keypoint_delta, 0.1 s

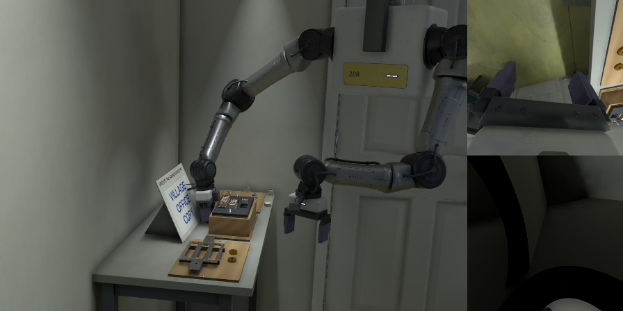R -72 594 1842, 14 99 -3, 21 0 98, 36. L 212 474 1352, 0 100 0, -79 0 62, 94. Base. Camera 612, 1 19 98, 100 -3 0

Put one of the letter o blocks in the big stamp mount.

R500500500508500535493500465 L500500500 B500500500
